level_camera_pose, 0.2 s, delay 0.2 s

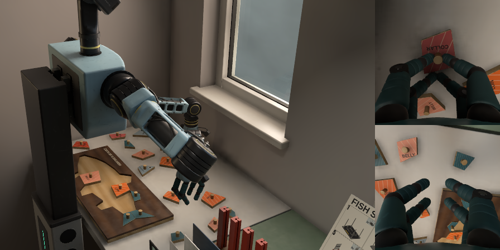R 30 925 1317, 0 100 0, -76 0 -65, 23, tips 19 -20 131, 19 20 131, -19 20 131, -19 -20 131. L 42 1026 1807, 0 100 0, -47 0 -88, 9, tips 19 14 131, 19 -12 131, -19 -7 131, -19 6 131. Base. Camera 1872, 1 44 90, 100 -3 0
R508731579500600500424500435023t500500500i500500500m500500500r500500500 L511756702500600500453500412009t500500500i500500500m500500500r500500500 B500500500

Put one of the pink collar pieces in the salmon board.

R508731579500600501424500435023 L510753702500600500452500412000t500491497i500514494m500512493r500486493
